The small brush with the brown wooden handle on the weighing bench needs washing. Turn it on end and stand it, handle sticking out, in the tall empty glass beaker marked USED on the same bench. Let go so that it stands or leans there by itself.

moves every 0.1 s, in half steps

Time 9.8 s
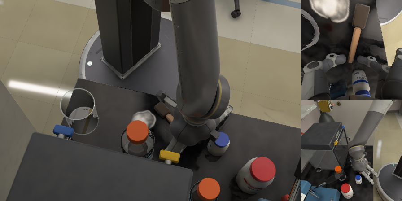C566 R530730328503600503566496575027t500473657i530624657m500524660r470624657e510587389

Rm500495500
Rt500503500m500495500
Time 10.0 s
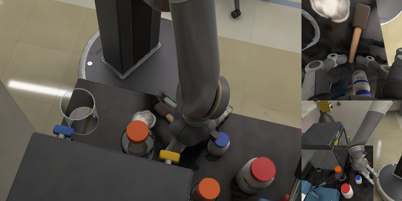C566 R530730328503600503566496575023t500475658i530624657m500521660r470624657e510587389

Rt500503500m500495500
Rt500503500m500495500
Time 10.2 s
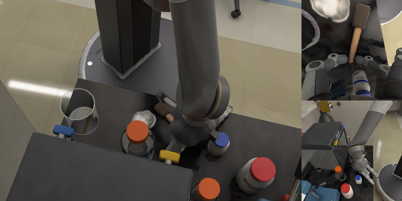C566 R530730328503600503566496575019t500476658i530624657m500519660r470624657e510587389

Rt500503500m500495500
Rt500504500m500495500
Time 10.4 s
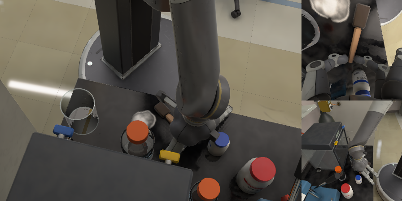C566 R530730328503600503566496575015t500478658i530624657m500516660r470624657e510587389

Rt500504500m500495500
Rt500500499i500499501m500498499r500499501
Rt500499499i500496504r500496504
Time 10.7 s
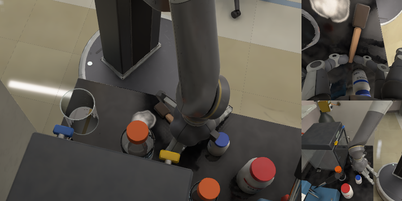C566 R530730328503600503566495575013t500479658i530624657m500515661r470624657e510587389

Ri500494505r500494505
Ri500495504r500495504
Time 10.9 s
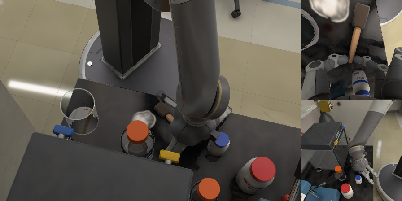C566 R530730328503600504566495575013t500478657i530620661m500515660r470620661e510587389

hold
Ri500497502m500499499r500497502
R500498500
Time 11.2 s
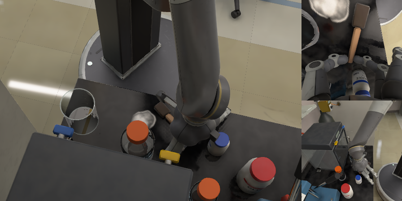C566 R530730328503600504566495575013t500478657i530618663m500514660r470618663e510587389

R499490502
R498478503501502503500t500502500i500499501m500498499r500499501
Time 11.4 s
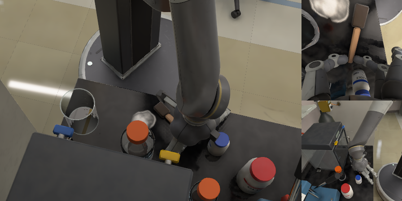C566 R530729328503600504566495575014t500478657i530616664m500515660r470616664e510587389

R496466507
R494454510502502501500
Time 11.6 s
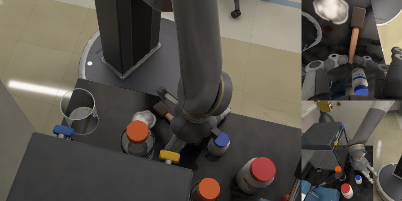C566 R530726329502600504567496574013t500478657i530616664m500515660r470616664e511585392

R490442515504504505500
R487438520505506507500
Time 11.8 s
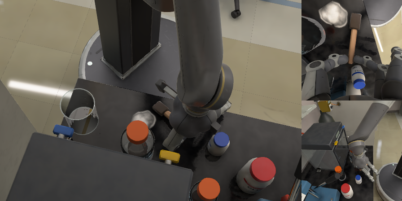C566 R528719330501600505568496573013t500479657i530616664m500515660r470616664e511582397

R484440528509506509500
R481450531510508510500
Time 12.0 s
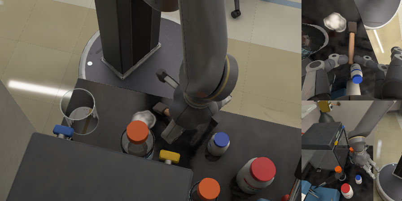C566 R527713334498600507570496572013t500479657i530616664m500515660r470616664e512580402

R483462527509508509500
R487474523507506508500
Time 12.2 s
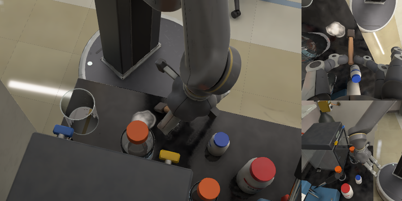C566 R525708337495599510572497569013t500479657i530616664m500515660r470616664e513578406

R491482516505504507500
R495490509504502505500
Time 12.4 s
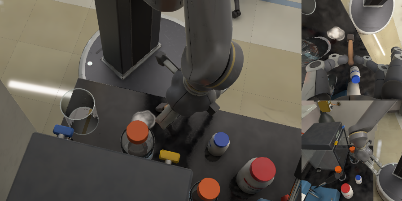C566 R524707338493599512573497568013t500479657i530616664m500515660r470616664e514577407

hold
hold
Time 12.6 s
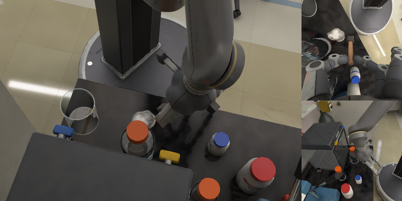C566 R523706339491599513573497568013t500479657i530616664m500515660r470616664e514577407

hold
R497492505500502500500t500502500i500499501m500495498r500499501
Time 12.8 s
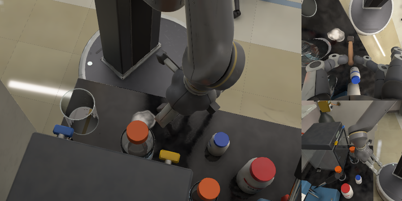C566 R523706339491599513573497568013t500479657i530616664m500515660r470616664e514577407

R494482510498506499500t500504498i500495504m500492496r500495504
R489466519494508499500t500505498i500492505m500491496r500492505
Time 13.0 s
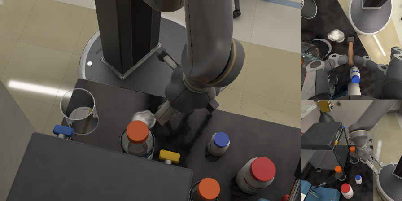C566 R523704340492599513575498566012t500479657i530615665m500514660r470615665e514577409

R482454524492510498500t500506498i500492505r500492505
R471440527489516496500i500493504r500493504
